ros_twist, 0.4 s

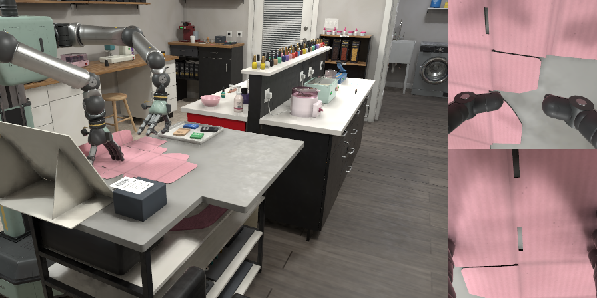R 594 -106 18, 6 1 -100, 1 100 1, 126, tips 0 -76 145, 23 75 147, 0 74 147, -23 74 146. L 662 163 66, 5 -21 -98, 6 98 -21, 33, tips 0 26 129, 23 -103 129, 0 -24 130, -23 -103 129. Base. Camera 1583 -1079 588, -41 84 -36, 90 44 1

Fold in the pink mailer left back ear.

right_twist: {linear: {x: 0.000, y: 0.000, z: 0.000}, angular: {x: 0.00, y: 0.00, z: 0.00}}
right_gripper: {position: 0.118}
right_thumb: {thumb_x: 0.000, thumb_y: 0.000, thumb_z: 0.000}
right_index: {index_x: 0.000, index_y: 0.000, index_z: 0.000}
right_middle: {middle_x: 0.000, middle_y: 0.000, middle_z: 0.000}
right_ring: {ring_x: 0.000, ring_y: 0.000, ring_z: 0.000}
left_twist: {linear: {x: 0.020, y: -0.005, z: -0.117}, angular: {x: 0.00, y: 0.00, z: 0.00}}
left_gripper: {position: 0.033}
left_thumb: {thumb_x: 0.000, thumb_y: 0.000, thumb_z: 0.000}
left_index: {index_x: 0.000, index_y: 0.000, index_z: 0.000}
left_middle: {middle_x: 0.000, middle_y: 0.000, middle_z: 0.000}
left_ring: {ring_x: 0.000, ring_y: 0.000, ring_z: 0.000}
cmd_vel: {linear: {x: 0.000, y: 0.000}, angular: {z: 0.000}}
